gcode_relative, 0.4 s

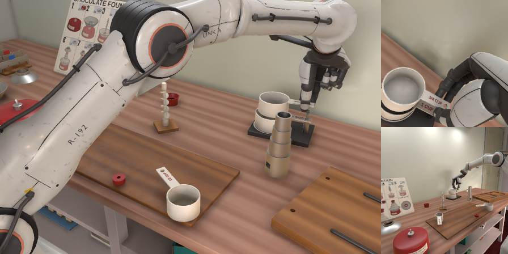R 824 -232 110, 1 6 -100, 99 10 1, 17, tips 21 47 176, 34 85 177, 9 86 178, -14 61 80, -31 59 72. Base. Camera -107 -448 553, 73 46 -50, 53 -85 0

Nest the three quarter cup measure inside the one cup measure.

G91 G1 X0.3 Y0.4 Z-12.9 A0.0 B0.0 C0.0 S2.1
